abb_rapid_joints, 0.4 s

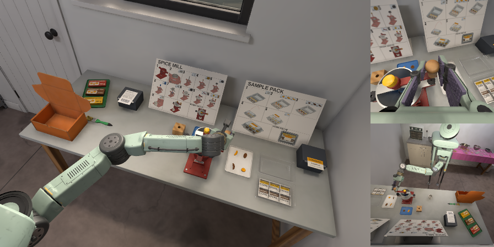R joints 18 96 77 64 -39 -80 115, 829 -538 227, 79 -21 -57, -26 -96 0, 27. Torso joints 618. Base. Camera 138 -495 1004, 65 15 -74, 30 -95 7
MoveAbsJ [18.0,95.7,77.2,64.2,-39.2,-80.4,114.6], vmax, fine, tool0;
g_MoveTo 26.9;
Set_torso [618.4];
Set_base [0.0,0.0,0.0];

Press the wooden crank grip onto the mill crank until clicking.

MoveAbsJ [17.8,95.3,77.3,64.8,-38.9,-80.5,114.2], vmax, fine, tool0;
g_MoveTo 46.0;
Set_base [0.2,-0.1,0.0];
